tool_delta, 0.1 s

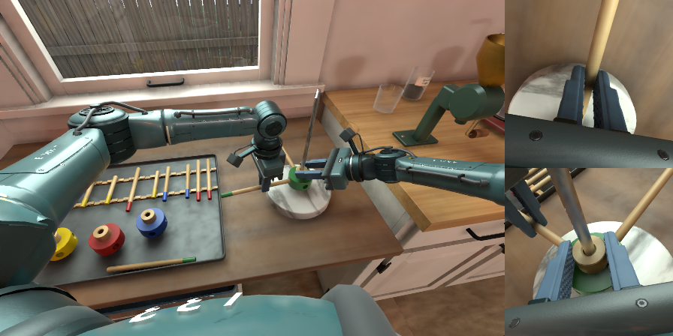R 137 452 446, -79 47 40, 46 0 89, 30. L 32 479 414, -1 100 0, -29 -1 96, 11. Base. Head 21 45. Camera 555, 0 71 71, 100 0 0

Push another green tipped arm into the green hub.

R493496509501499501490 L484499498501497501489 E499500
